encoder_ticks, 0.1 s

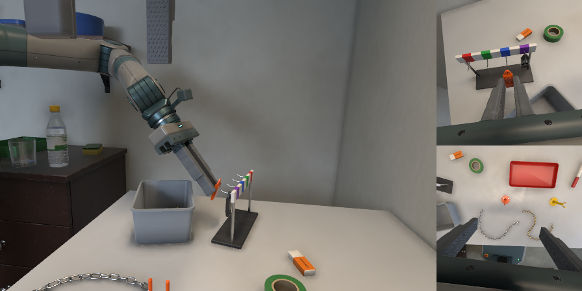R joints 107 6 -85 66 -77 103 -118, 664 27 1145, 0 0 -100, 0 -100 0, 128. L joints 97 70 -114 118 46 -47 -119, 653 391 896, 64 -8 -76, -13 -99 0, 17. Torso joints 677. Camera 789 -178 1108, -21 96 -19, 97 22 4
3269,2113,1082,2797,1173,3220,709,128,3147,2839,745,3391,2576,1519,697,17,677

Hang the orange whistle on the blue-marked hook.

3269,2113,1082,2797,1174,3220,710,128,3144,2839,746,3390,2572,1523,698,0,677
